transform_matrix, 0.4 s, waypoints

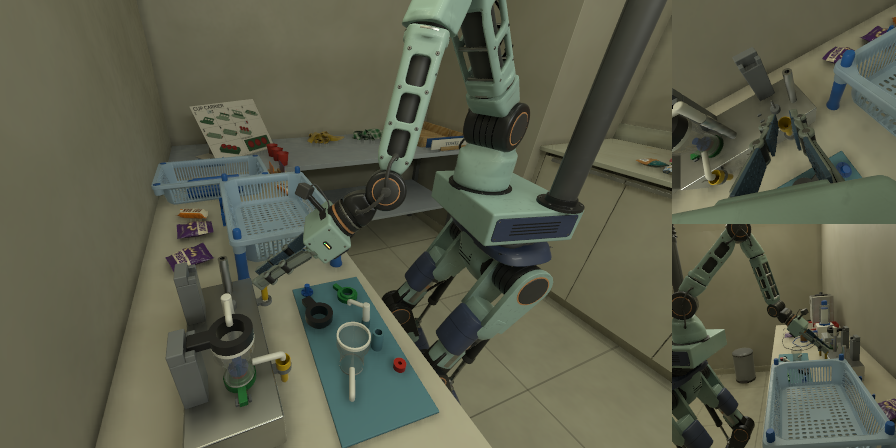R 565 177 135, 76 -9 -64, -12 -99 0, 22. Base. Camera 515 655 509, -15 -86 -49, -99 16 3
matrix: 0.635 -0.116 0.763 0.565 -0.071 -0.993 -0.092 0.177 0.769 0.004 -0.639 0.135; gripper: 0.022
base: 0.000 0.000 0.000

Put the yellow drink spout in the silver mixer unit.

matrix: 0.640 -0.119 0.759 0.565 -0.078 -0.993 -0.090 0.177 0.765 -0.002 -0.644 0.114; gripper: 0.000
